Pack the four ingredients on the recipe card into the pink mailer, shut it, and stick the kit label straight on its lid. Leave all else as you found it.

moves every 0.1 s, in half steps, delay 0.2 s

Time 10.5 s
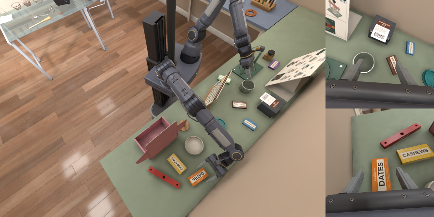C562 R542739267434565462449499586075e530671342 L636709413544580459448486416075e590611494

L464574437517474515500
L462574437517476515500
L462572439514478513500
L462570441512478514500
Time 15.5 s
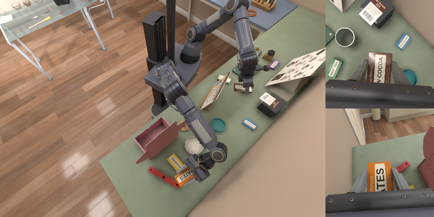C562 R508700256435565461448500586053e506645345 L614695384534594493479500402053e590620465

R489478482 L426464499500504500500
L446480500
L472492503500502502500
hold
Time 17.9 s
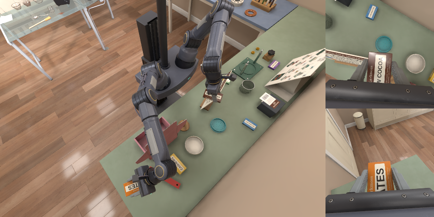C562 R435695252427564478471500596053e453648342 L556686358531594484452500412053e559616439

B482470436
B484473443
B487478452
B490484466
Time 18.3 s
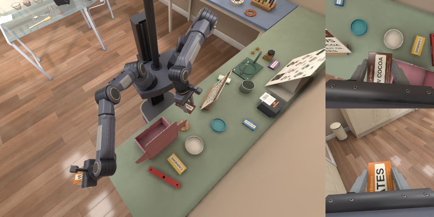C562 R376695266424564493491500600053e415648350 L517686345527594478435500424053e538616424

B495491480
hold
hold
hold
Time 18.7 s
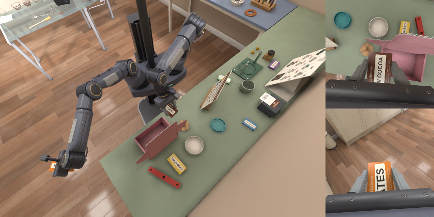C562 R353695276424564500500500600053e402648354 L499686342525594475428500430053e530616420

hold
hold
hold
hold
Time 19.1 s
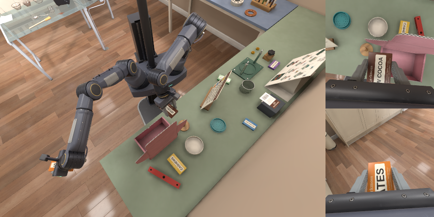C562 R353695276423564500500500600053e402648354 L500686342524594475429500430053e530616420

L494516498
L482536493500502500500
L470558487500504500500
L463572483500506500500
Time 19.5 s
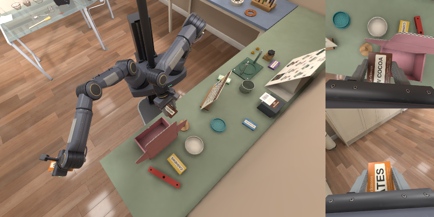C562 R353695276423564500500500600053e402648354 L499688341524594476429500430053e529617417

L459582481498506500500
L457586480498506502500
L459584479500506502500
L461582479500506502500
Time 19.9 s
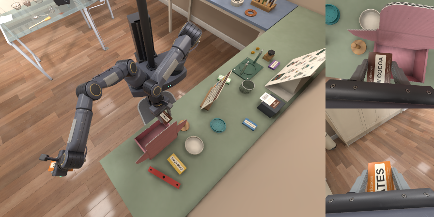C562 R353695276423564500500500600053e402648354 L492702337524594475426501433053e524622411

L473580477498504500500
L487578476498504500500
L501576478
L511576484
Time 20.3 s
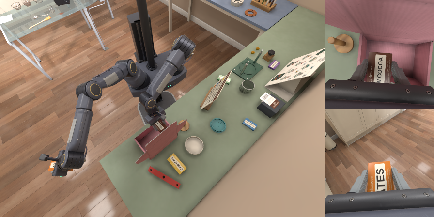C562 R353695276423564500500500600053e402648354 L483723331522594474423500436053e516634399

L512578492
L508576498
L504568500
L502554500
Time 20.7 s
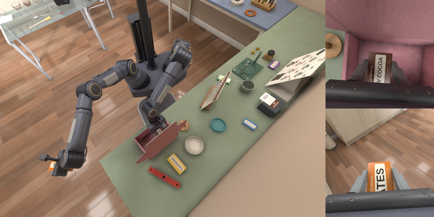C562 R353695276423564500500500600053e402648354 L485741328522594474423500436053e514644393

L502540502
L502528502500500500511
L502514502
hold
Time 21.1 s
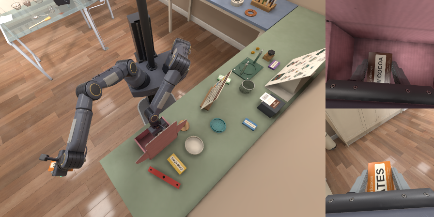C562 R353695276423564500500500600053e402648354 L485752327522594473423500436053e513649390

hold
hold
hold
hold
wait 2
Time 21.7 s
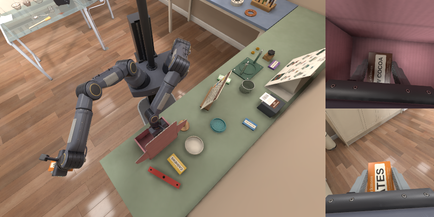C562 R353695276423564500500500600053e402648354 L485753327522594474423500436057e513650390

hold
L500498502
R502498504500498500500 L500494502
R514500507500492500500 L500476504
R528504511502484500500 L500452504e503472514
R545506516502474498500 L498424506
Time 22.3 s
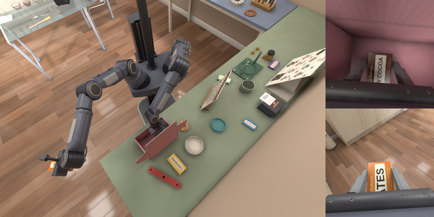C562 R353695276423564500500500600053e402647354 L485753327522594474423500436064e513649390

R559510518504468498500 L498402506
R565512522504464498500 L500392510
R567514522504462496500 L505394514500498500503
R569514522504462496500 L509394526498498498500
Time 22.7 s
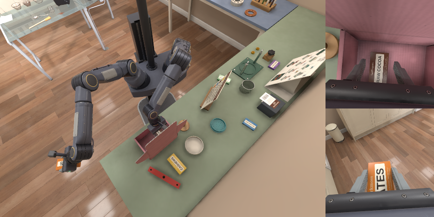C562 R364697279425565485479498598053e401635364 L485735328522594473423500436064e516638396

R567514522506464498500 L515398537498498498507
R569514522506462498500 L520398543498498498500
R569514522504462498500 L522400543498498498500
R567512522504462498500 L524402543498498496500
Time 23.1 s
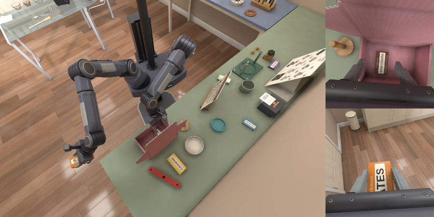C562 R376700282432567469455496589053e400628370 L486716333523593473424500436071e520629404

R567514522504462498500 L530408543498498496500
R569514522504462498500 L547414540496498496500
R571514521504462498500 L569428538496498496500
R571514523506462498500 L591452533496496496500
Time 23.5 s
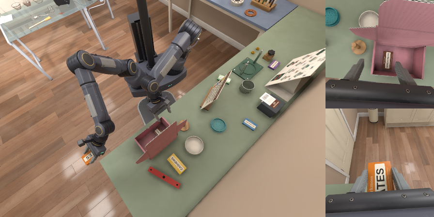C562 R391704287444569454432494573053e400623377 L491695341525592471424500435071e526618416

R567512524506464498500 L603476526498496496500
R569514524504464498500 L607490520496498496500
R569514524504464498500 L607498516496498496500
R569514524504462498500 L609500516496496496500
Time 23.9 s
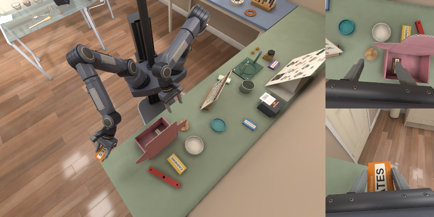C562 R408708291462572441412493548053e401619382 L513684348529591469426500433071e539611432

R569514524504462498500 L611500516496496496500
R569514526504462498500 L609498516496498496500
R569514526504462498500 L607498516496498496500
R571514527506462498500e494504500 L611498516496496494500
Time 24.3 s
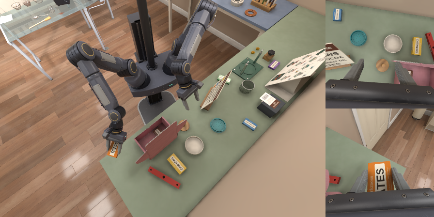C562 R421711296478574436403493524053e401618384 L533684351531589467427500431071e546609439

R571514527506462498500 L611500516
R567514528504464498500 L607500516496498496500
R571514527504462498500 L609500516496498496500
R571514529504462498500 L609506514496496496500
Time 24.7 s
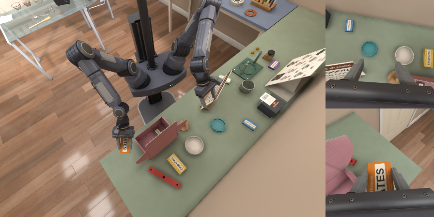C562 R436715301498576435400494496053e400618384 L556684354534587465428500430071e551609448

R569514528504462498500 L604516508496496496500
R567514528504462498500 L598534500496498494500
R567516530506464496500 L588554493496498494500
R569516530506462496500 L573572483496498496500
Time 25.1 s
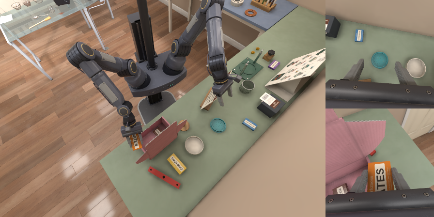C562 R451718306517578440405496468053e401619382 L580686356537585463430500429071e555610452

R567514528504464498500 L561582476496498496500e520526441
R549510524502472500500 L551586472496498496500
R535506519502480498500 L547590470
R518502511502490498500 L545588472496498498500
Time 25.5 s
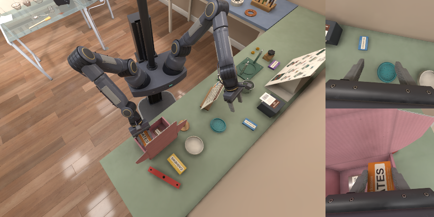C562 R466721312534580449417499444053e402621378 L597701352540583462431500428071e560615443

L543586474496498498500
L533566479
L523546485498498498500
L512522494
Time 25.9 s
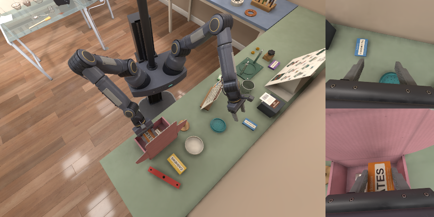C562 R471722314539580454423500436053e402623376 L607720346542582461432500427071e565624429

hold
hold
hold
hold
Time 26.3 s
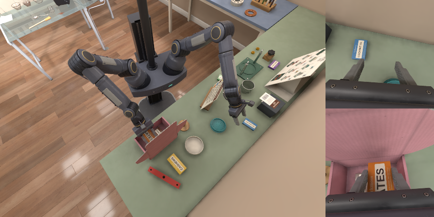C562 R470722314539580454423500436053e402622376 L610727344543581460432500426071e567628424

hold
R498500502
R498500500 L498496500
hold
L498498502
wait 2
R506514496
R514534488
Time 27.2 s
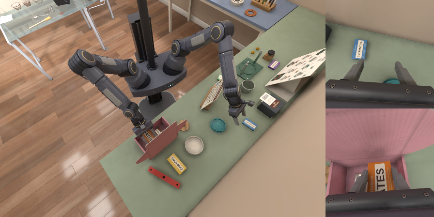C562 R470723314539580454423500436053e401623376 L610726343543581460432500426071e566628424

R515556483e510544446
R513570486e496564436
R508576490500500500500e484578437
R504574496
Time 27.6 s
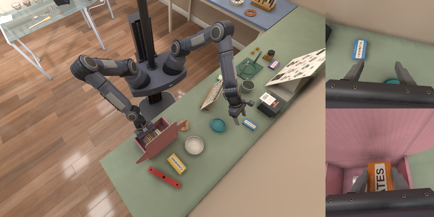C562 R473732311538580454423500436053e403632366 L610726343543581460432500426071e567628424

R502566500
R502554500
R500540502
R500526502498500500511
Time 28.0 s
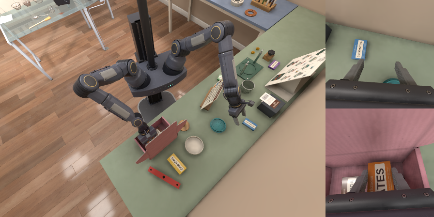C562 R474746310539580454423500436053e399644358 L610726343543581460432500426071e566628424

R500514502
R498510502
hold
hold
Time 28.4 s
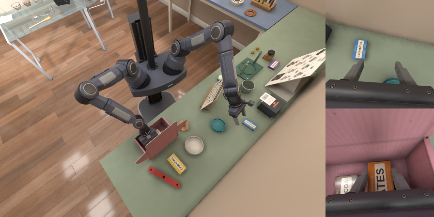C562 R474752310539579453423500436054e396652354 L610726344543581460432500426071e566628424

R500500502
hold
hold
hold
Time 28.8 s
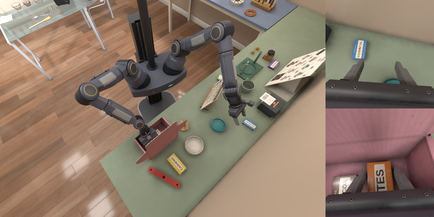C562 R474753309539580453423500436064e397653354 L610726343543581460432500426071e567628424

R500482502 L512506508
R500460504 L527516515
R500436506 L547528522
R498420506 L561536528
R498414506502498500500 L563538532
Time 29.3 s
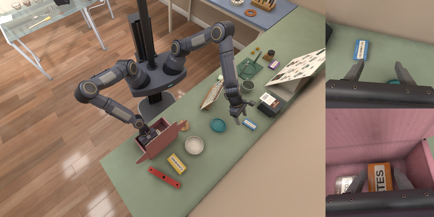C562 R474749309539580453423500436064e398648356 L613728345543581460433500426071e568629424

R498414504500498500513 L563536532
R500432502 L549528524
R498456504 L533518517
R498480502 L512508508
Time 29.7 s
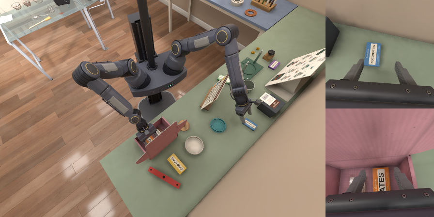C562 R474732310539580454424500435064e405628368 L626736351543581460432500426071e576635426

R498494502
hold
hold
hold
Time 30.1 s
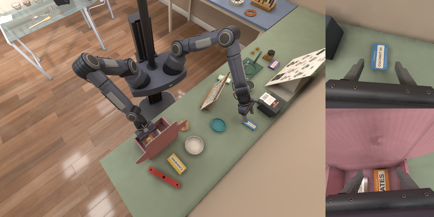C562 R474726310539580454424500435077e406624372 L631739353543581460432500426071e579637427

hold
L508510494
L517522485
L527538477
L533544471
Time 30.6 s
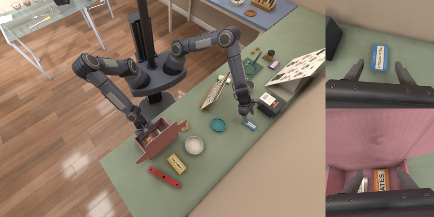C562 R474726310539580454424500435077e406624372 L632740351543581460432500426071e579638426

L529542475
L521536483
L512528490
L506520494500500498475
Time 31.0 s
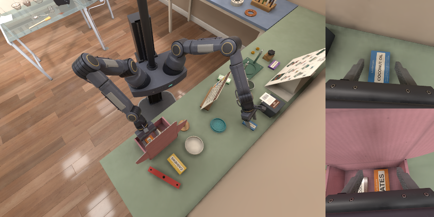C562 R474726310539580454424500436077e406624372 L638750346543581460432500426071e584650422

L502510496
L500504500
hold
hold
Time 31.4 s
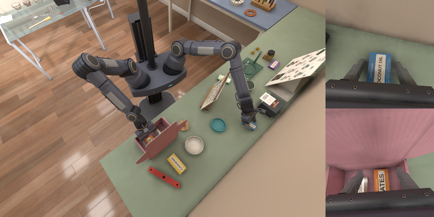C562 R474726310539580454424500436077e406624372 L639754344543581461432500426065e585655420

hold
hold
L498498500498500500494
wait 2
R494490502500494500500 L498480502
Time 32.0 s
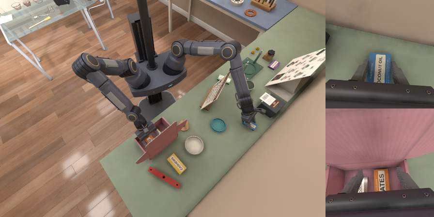C562 R474726310539580454424500436077e406624372 L640754344543581460432500426050e585655420

R490480500500484502500 L498456502
R482470501500474502500 L492430498
R476466501500468502500 L484414495
R468470499498464502500 L472408489
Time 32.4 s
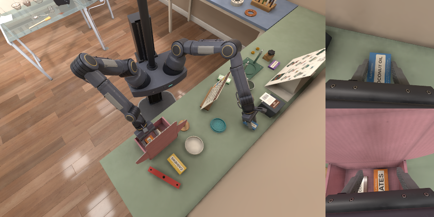C562 R473724310541580456427499432077e402625373 L640750344543581460432499426050e585652422

R462478497498460502500 L466406487
R454490496498462502500 L461408485e472454511
R446498496498462502500 L459408483e470456509
R438508494498462504500 L461410483e474462511
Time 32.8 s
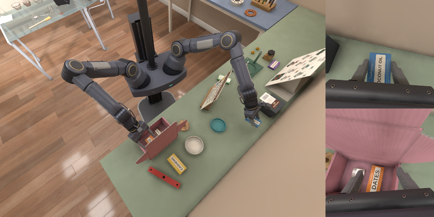C562 R466718310549581467447498415077e383637374 L634731342544581460432500426050e582642427

R432514492498462504500 L461410485e476466511
R430520493498460502500 L461408485e476470509
R430520495498462502500 L463412485e478474507
R428520495498462504500 L472428487e482480503
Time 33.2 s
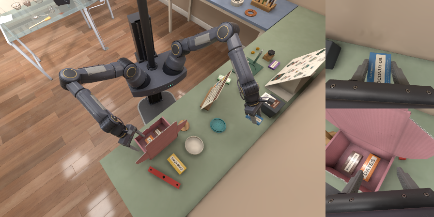C562 R453719308555582481473496404077e370652375 L626711338543581460433500426050e576632430

R432520494498462504500 L480454493
R432520494498462504500 L490476496
R430520495498462504500
R430518495498462504500
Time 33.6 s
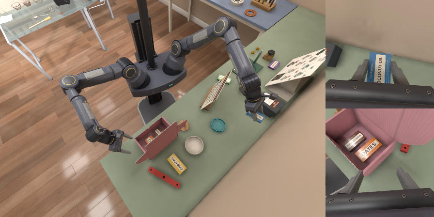C562 R438724307556582497501495400077e365664375 L619696335544581460432500426050e572627431

R432518494498464504500
R446514496498470504500 L502498504
R458510498500478502500
R478504499500488502500
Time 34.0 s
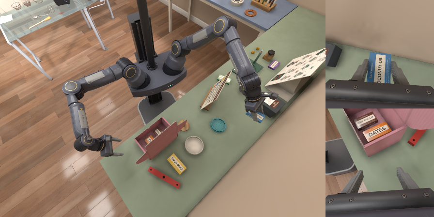C562 R421729305553584512531494405077e365672371 L619695335543581460432500426050e571627431

hold
hold
hold
hold
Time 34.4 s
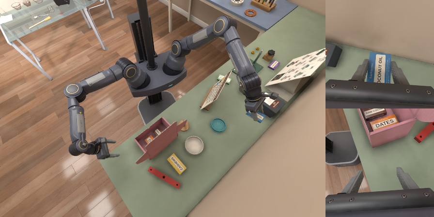C562 R417730304551584516539494408077e366673370 L619695335543581460432500426050e571627431

hold
L502500504
hold
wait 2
B500498502
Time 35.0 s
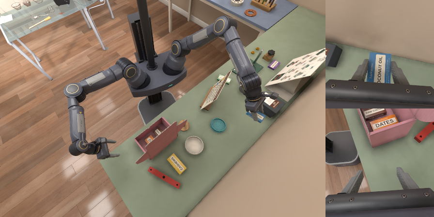C562 R417730304551584516539494408077e366673370 L619695335543581460432500426050e571627431

B501492508
B502482517
B504471527
B506461536
B507453544
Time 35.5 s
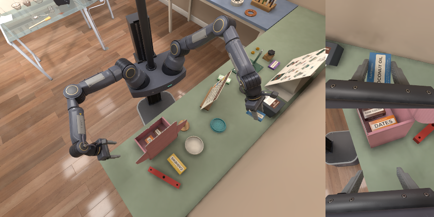C562 R419729300550585518542494409077e364673361 L620695338545581461435500424050e567627433

B509446551
B510441555
B511437560
B511435562
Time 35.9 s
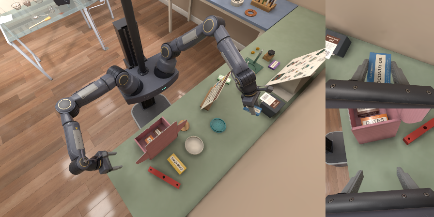C562 R423730282547585525554494416077e361673334 L617695348550581468446500416050e551627434

B512433564
B512433564
B511435562
B510441556
